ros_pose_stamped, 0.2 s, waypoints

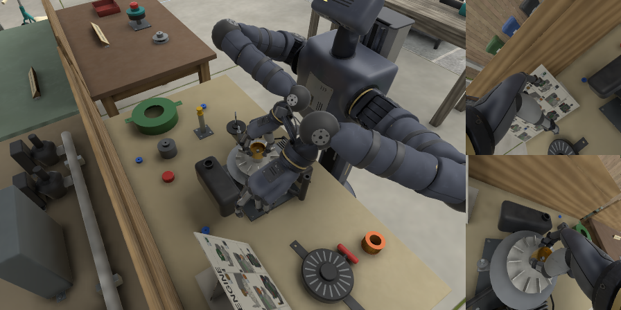R 397 75 950, 1 1 -100, 90 -44 0, 32, tips 29 27 123, 24 71 125, 6 77 125, -10 43 56, -22 42 51. L 522 303 1072, 0 0 -100, -100 3 0, 96, tips 15 12 123, 23 -106 124, 6 -106 125, -10 -40 66, -21 -39 60. Base. Camera 713 588 1639, -26 -59 -76, -89 45 -4
right_pose: {position: {x: 0.3970, y: 0.0754, z: 0.9497}, orientation: {x: -0.848, y: -0.530, z: -0.005, w: 0.002}}
right_gripper: {position: 0.0321}
right_thumb: {thumb_x: 0.0291, thumb_y: 0.0270, thumb_z: 0.1226}
right_index: {index_x: 0.0243, index_y: 0.0711, index_z: 0.1249}
right_middle: {middle_x: 0.0057, middle_y: 0.0771, middle_z: 0.1250}
right_ring: {ring_x: -0.0101, ring_y: 0.0425, ring_z: 0.0560}
right_little: {little_x: -0.0219, little_y: 0.0418, little_z: 0.0511}
left_pose: {position: {x: 0.5221, y: 0.3030, z: 1.0715}, orientation: {x: 0.696, y: -0.718, z: 0.002, w: 0.001}}
left_gripper: {position: 0.0960}
left_thumb: {thumb_x: 0.0151, thumb_y: 0.0123, thumb_z: 0.1230}
left_index: {index_x: 0.0232, index_y: -0.1056, index_z: 0.1243}
left_middle: {middle_x: 0.0059, middle_y: -0.1062, middle_z: 0.1253}
left_ring: {ring_x: -0.0102, ring_y: -0.0398, ring_z: 0.0662}
left_little: {little_x: -0.0211, little_y: -0.0391, little_z: 0.0599}
base: {forward: 0.0000, left: 0.0000, turn_left: 0.000}

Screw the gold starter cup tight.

right_pose: {position: {x: 0.3930, y: 0.0697, z: 0.9496}, orientation: {x: -0.849, y: -0.528, z: -0.002, w: 0.001}}
right_gripper: {position: 0.0327}
right_thumb: {thumb_x: 0.0291, thumb_y: 0.0255, thumb_z: 0.1226}
right_index: {index_x: 0.0238, index_y: 0.0727, index_z: 0.1249}
right_middle: {middle_x: 0.0057, middle_y: 0.0786, middle_z: 0.1249}
right_ring: {ring_x: -0.0105, ring_y: 0.0421, ring_z: 0.0565}
right_little: {little_x: -0.0214, little_y: 0.0414, little_z: 0.0515}
left_pose: {position: {x: 0.5206, y: 0.3006, z: 1.0731}, orientation: {x: 0.696, y: -0.718, z: 0.001, w: -0.001}}
left_thumb: {thumb_x: 0.0151, thumb_y: 0.0120, thumb_z: 0.1231}
left_index: {index_x: 0.0226, index_y: -0.1057, index_z: 0.1242}
left_middle: {middle_x: 0.0055, middle_y: -0.1062, middle_z: 0.1253}
left_ring: {ring_x: -0.0102, ring_y: -0.0399, ring_z: 0.0656}
left_little: {little_x: -0.0207, little_y: -0.0391, little_z: 0.0597}
base: {forward: -0.0001, left: 0.0000, turn_left: 0.000}
